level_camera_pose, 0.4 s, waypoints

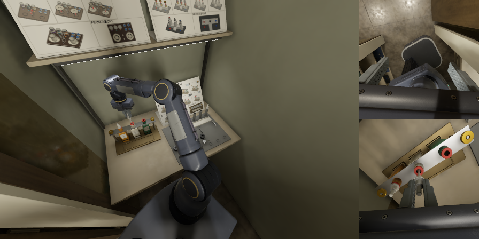R -322 545 519, 1 100 -1, 100 -1 -9, 14. L -411 389 -215, 0 100 0, -19 0 98, 110. Base. Head -45 48. Camera 779, 0 75 66, 100 0 0
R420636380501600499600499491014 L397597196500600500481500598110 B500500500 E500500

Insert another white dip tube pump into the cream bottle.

R420646380500600499600499491000
